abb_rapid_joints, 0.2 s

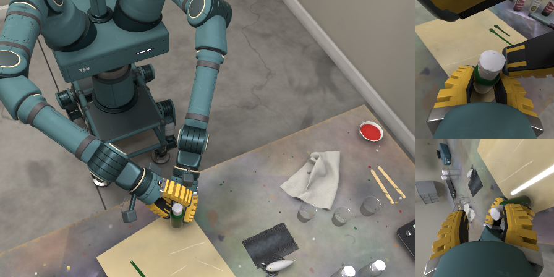R joints 24 68 57 63 -47 34 -132, 802 -70 124, 54 59 -60, -25 -56 -79, 55. L joints -1 68 21 66 -43 4 -3, 799 -66 47, 66 -51 -55, -61 -79 0, 31. Torso joints 95. Camera 1162 -246 1061, -45 29 -84, 45 89 8
T_ROB_R: MoveAbsJ [23.9,67.8,57.3,62.6,-47.2,34.3,-132.4], vmax, fine, tool0;
T_ROB_R: g_MoveTo 55.3;
T_ROB_L: MoveAbsJ [-0.5,68.0,21.0,66.0,-43.3,4.1,-3.0], vmax, fine, tool0;
T_ROB_L: g_MoveTo 30.7;
Set_torso [94.5];

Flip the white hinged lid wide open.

T_ROB_R: MoveAbsJ [22.8,68.2,56.9,61.5,-47.3,34.4,-132.1], vmax, fine, tool0;
T_ROB_R: g_MoveTo 54.0;
T_ROB_L: MoveAbsJ [-0.4,68.2,21.2,65.9,-43.4,4.2,-3.1], vmax, fine, tool0;
T_ROB_L: g_MoveTo 3.8;
